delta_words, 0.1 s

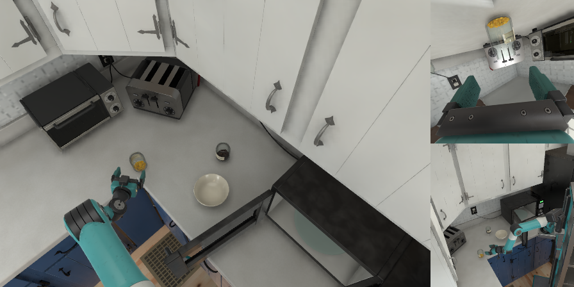R -370 1079 550, 8 32 94, -99 -9 11, 94. Camera 1205, -1 84 54, 100 2 0

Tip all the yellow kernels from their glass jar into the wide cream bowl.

R left 9 down 24 away 13 tipaway 3 ccw 1 tipright 5
